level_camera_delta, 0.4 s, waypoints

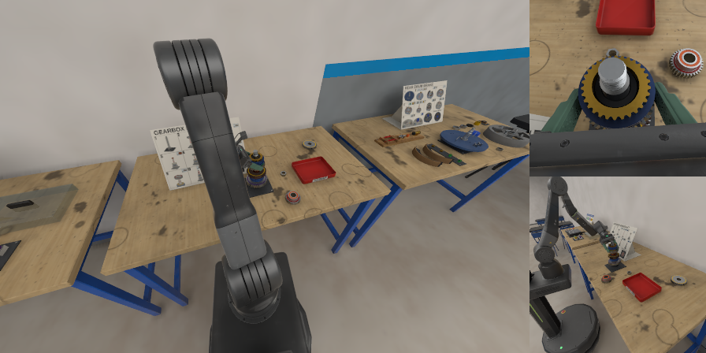R -41 528 628, 67 67 32, 43 0 -90, 82. Camera 688, 0 70 71, 100 0 0

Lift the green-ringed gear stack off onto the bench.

R496405498500500499490
